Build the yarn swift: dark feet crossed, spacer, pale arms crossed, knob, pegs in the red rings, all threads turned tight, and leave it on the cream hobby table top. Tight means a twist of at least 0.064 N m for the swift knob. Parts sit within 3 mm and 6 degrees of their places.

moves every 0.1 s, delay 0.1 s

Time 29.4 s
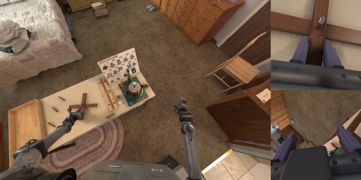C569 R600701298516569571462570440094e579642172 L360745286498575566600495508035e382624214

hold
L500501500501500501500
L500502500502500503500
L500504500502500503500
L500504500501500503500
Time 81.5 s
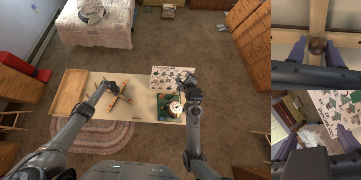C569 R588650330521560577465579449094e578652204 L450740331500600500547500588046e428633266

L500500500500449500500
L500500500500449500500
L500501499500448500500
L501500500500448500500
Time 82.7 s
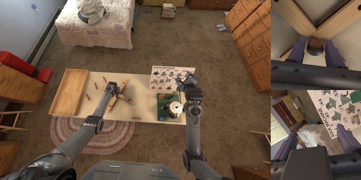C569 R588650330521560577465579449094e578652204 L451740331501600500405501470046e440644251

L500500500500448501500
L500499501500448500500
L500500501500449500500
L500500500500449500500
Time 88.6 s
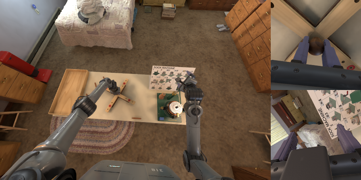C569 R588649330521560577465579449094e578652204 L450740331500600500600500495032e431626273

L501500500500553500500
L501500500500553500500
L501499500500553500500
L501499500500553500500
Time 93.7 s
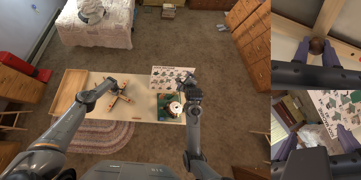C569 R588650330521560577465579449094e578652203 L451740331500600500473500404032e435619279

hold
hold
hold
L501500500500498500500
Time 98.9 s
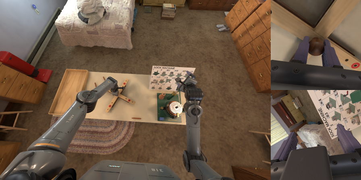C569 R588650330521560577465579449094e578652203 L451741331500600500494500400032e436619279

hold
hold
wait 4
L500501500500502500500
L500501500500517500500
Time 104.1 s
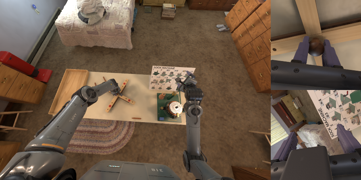C569 R588650330521560577465579449094e578652203 L451741331499600500421499439032e437613283

hold
hold
hold
hold
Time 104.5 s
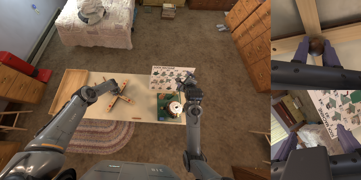C569 R588650330521560577465579449094e578652203 L451741331500600500421500438039e436613283

hold
L501499500500498500500
L501499500500489500500
L500500501500478500500
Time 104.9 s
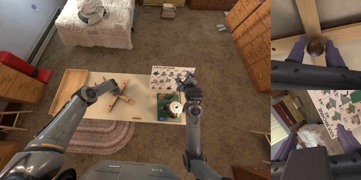C569 R588650330521560577465579449094e578652203 L451741331500600500422500438046e436613283

L500501500500473500500
L500500500500475500500
L500500499500485500500
hold
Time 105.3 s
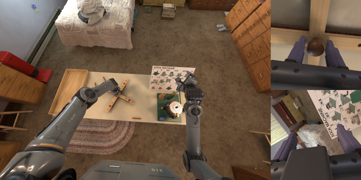C569 R588650330521560577465579449094e578652203 L451741331500600500449500414046e436615282

L500500500500499500500
L500500500500500500460
L500500500500500500460
L500500501500500500460
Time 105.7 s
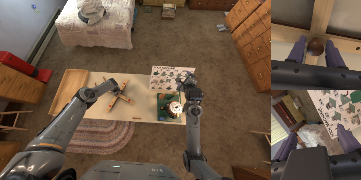C569 R588650330521560577465579449094e578652203 L451741331500600500453500412046e435615282

L500500501500500500460
L500500500500500500467
hold
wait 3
L501500500500502500500
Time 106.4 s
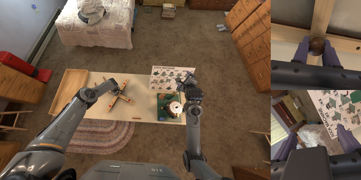C569 R588650330521560577465579449094e578652203 L451741331500600500453500411033e436615282

L501500500500512500500
L500500500500520500500
L500500500500515500500
hold
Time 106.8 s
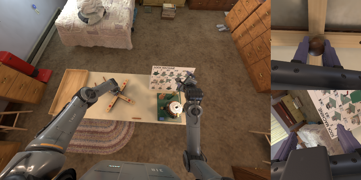C569 R588650330521560577465579449094e578652203 L451741331500600500438500422033e436614282

hold
L500500499500500500513
hold
hold
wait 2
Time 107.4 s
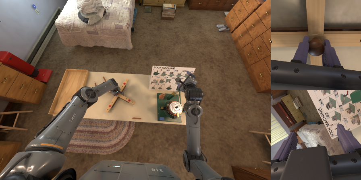C569 R588650330521560577465579449094e578652203 L451741331500600500436500423035e436614283

hold
L500500501501498500500
L500500500501489500500
L500500500500478500500
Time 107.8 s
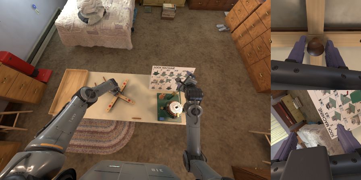C569 R588650330521560577465579449094e578652203 L451741331500600500437500422046e436614283

L500500500500473500500
L501500500500475500500
L500500501500484500500
hold
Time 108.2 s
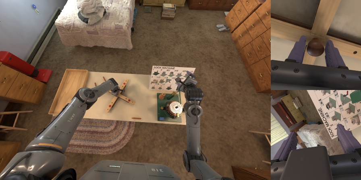C569 R588650330521560577465579449094e578652203 L451741331500600500468500405046e435616282

hold
L500500500500501500460
L500500500500500500460
L500500500500500500460
hold
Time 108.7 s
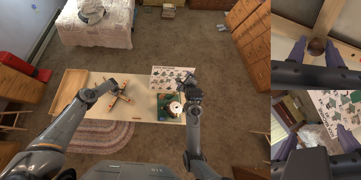C569 R588650330521560577465579449094e578652203 L451741331500600500473500404046e436616281

L500500500500500500460
hold
hold
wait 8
L500500500500503500500
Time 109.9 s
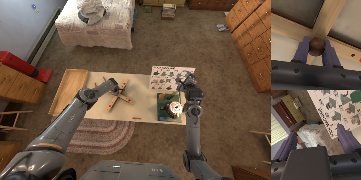C569 R588650330521560577465579449094e578652203 L451741331500600500473500404033e436616281

L500500500500518500500
L500500500500533500500
L500500500500540500500
L500500500500538500500
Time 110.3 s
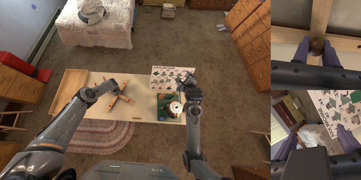C569 R588650330521560577465579449094e578652203 L451741331500600500442500418033e436615282

L500500500500523500500
L500500500500508500500
hold
hold
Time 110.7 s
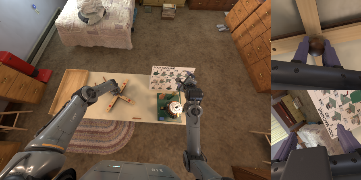C569 R588650330521560577465579449094e578652203 L451741331500600500421500438033e437613283

L500500500500500500513
hold
hold
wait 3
L500500500500493500500
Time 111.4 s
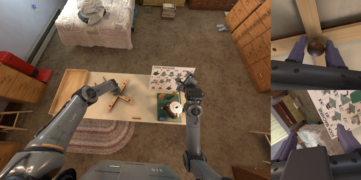C569 R588650330521560577465579449094e578652203 L451741331500600500421500439046e437613283

L500500500500482500500
L499500500500475500500
L499500500500473500500
L500500500500479500500
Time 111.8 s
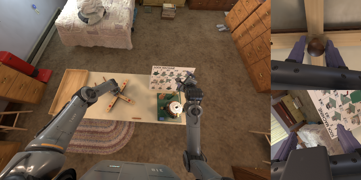C569 R588650330521560577465579449094e578652203 L451741331500600500437500422046e436614283

L501501499500490500500
hold
hold
L500499501500500500460
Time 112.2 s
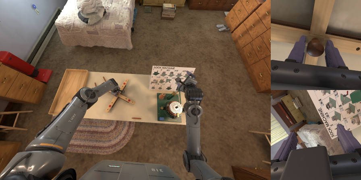C569 R588650330521560577465579449094e578652203 L451741331500600500454500411046e436615282

L500499501500500500460
L500500500500500500460
hold
L500500500500501500460
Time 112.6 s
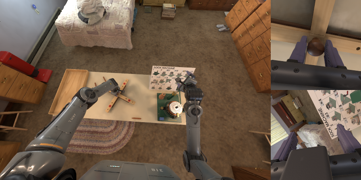C569 R588650330521560577465579449094e578652203 L451741331500600500454500411041e436615282

hold
L500500500500500500500
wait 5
L500500500500502500500
L500500500500511500500
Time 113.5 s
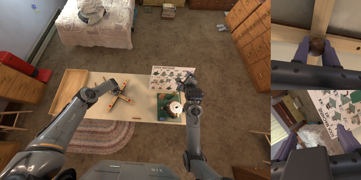C569 R588650330521560577465579449094e578652203 L451741331500600500453500412032e436615282

L500500500500520500500
L500500500500515500500
hold
L500500500500501500500
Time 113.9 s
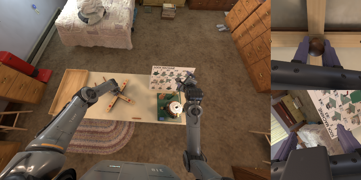C569 R588650330521560577465579449094e578652203 L451741331500600500437500422032e437614283

hold
L500500500500500500514
hold
hold
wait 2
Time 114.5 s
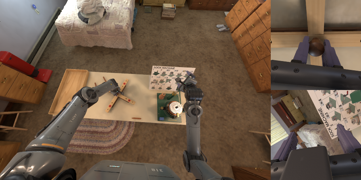C569 R588650330521560577465579449094e578652203 L451741331500600500436500423036e437614283

hold
L500500500500498500500
L500500500500488500500
L500500500500478500500
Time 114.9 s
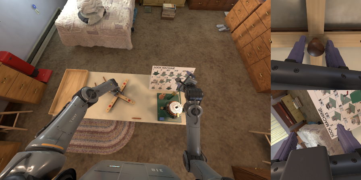C569 R588650330521560577465579449094e578652203 L451741331500600500437500422046e437614283

L500500500500474500500
L500500500500475500500
L500500500500484500500
hold
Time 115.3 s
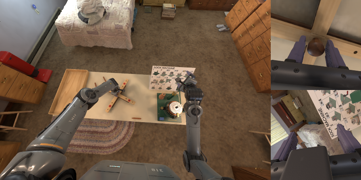C569 R588650330521560577465579449094e578652203 L451741331500600500468500405046e437616281

hold
L500500500500500500460
L500500500500500500460
L500500500500500500460
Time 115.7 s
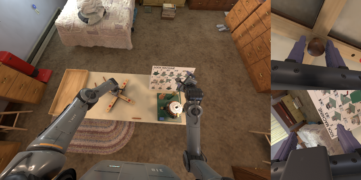C569 R588650330521560577465579449094e578652203 L451741331500600500473500404046e437616281

L500500500500501500460
L500500500500501500490
L500500500500500500490
L500500500500500500490
hold
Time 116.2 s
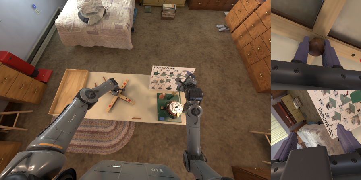C569 R588650330521560577465579449094e578652203 L451741331500600500472500404032e436616281

hold
hold
hold
hold
L500500500500500500514
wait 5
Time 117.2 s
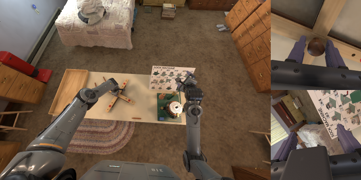C569 R588650330521560577465579449094e578652203 L451741331500600500472500404046e436616281

L500500499500487500500
L501499500500465500500
L500499500500450500500
L500499500500446500500
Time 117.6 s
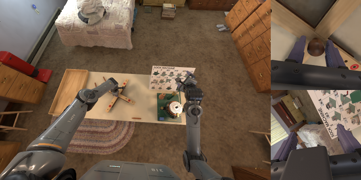C569 R588650330521560577465579449094e578652203 L451741331500600500507500400046e436617281

L499499500500445500500
L500499501500445500500
L500499500500445500500
L501499500500446500500
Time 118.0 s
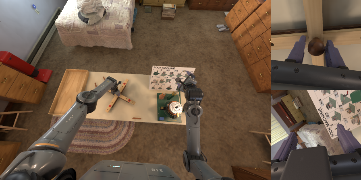C569 R588650330521560577465579449094e578652203 L451741331500600500579500439046e436620279

L499499500500446500500
L501499500500445500500
L500500500500445500500
L500500500500446500500
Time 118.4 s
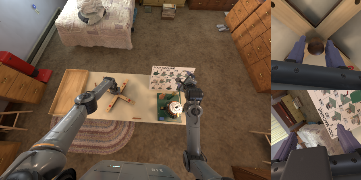C569 R588650330521560577465579449094e578652203 L451740331500600500598500518046e435622277

L500500500500446500500
L500500500500445500500
L500500500500445500500
L500500500500446500500
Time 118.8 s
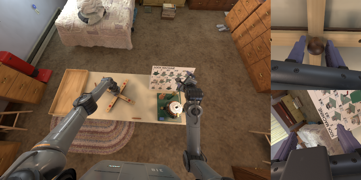C569 R588650330521560577465579449094e578652203 L451740331500600500553500585046e434624276

L500500501500446500500
L500500501500445500500
L501500500500445500500
L500500499500445500500
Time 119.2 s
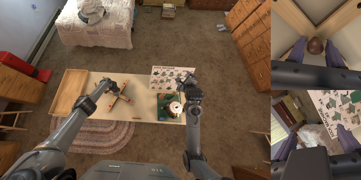C569 R588650330521560577465579449094e578652203 L451740331500600500472500596046e431626273

L500500500500445500500
L500500501500446500500
L500500500500458500460
L500501499500480500460
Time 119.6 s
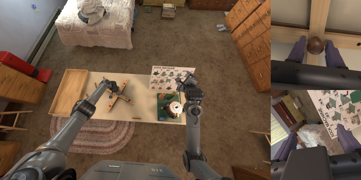C569 R588650330521560577465579449094e578652203 L451740331500600500415500553046e429630269

L500500500500495500460
hold
L500500500500501500460
L500501500500501500490
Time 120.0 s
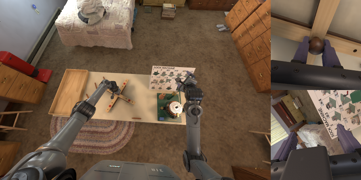C569 R588650330521560577465579449094e578652203 L451740331500600500407500537032e429631268

L500501500500500500490
L500501500500500500490
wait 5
L500502500
L500503500500504500500
L500504500501521500500
